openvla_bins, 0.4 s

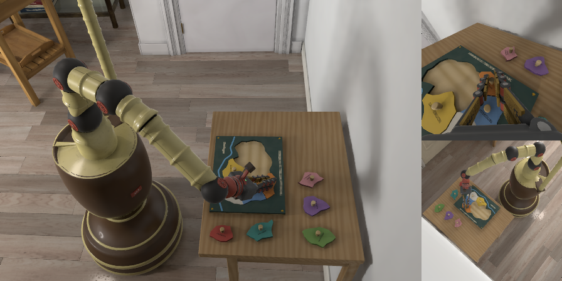R 199 142 1409, 68 -2 73, 60 59 -54, 13. Camera 1239, -8 -63 -77

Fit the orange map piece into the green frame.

129 128 128 127 127 129 54
